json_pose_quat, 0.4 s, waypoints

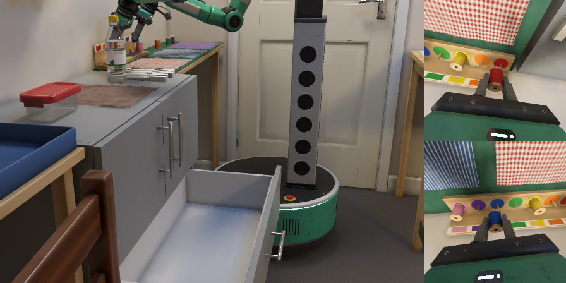R 608 55 893, 46 6 -88, -14 99 0, 30. L 612 285 889, 46 0 -89, 0 100 -1, 30. Base. Camera -173 2040 1127, 21 -92 -32, -98 -22 0
{"right": {"position": [0.608, 0.055, 0.893], "rotation": [0.241, -0.069, 0.968, 0.016], "gripper": 0.030}, "left": {"position": [0.612, 0.285, 0.889], "rotation": [0.236, -0.002, 0.972, -0.002], "gripper": 0.030}, "base": [0.000, 0.000, 0.000]}

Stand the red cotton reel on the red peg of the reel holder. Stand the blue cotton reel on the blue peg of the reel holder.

{"right": {"position": [0.632, 0.066, 0.881], "rotation": [0.241, -0.070, 0.968, 0.019], "gripper": 0.025}, "left": {"position": [0.638, 0.301, 0.877], "rotation": [0.237, -0.002, 0.972, -0.001], "gripper": 0.025}}
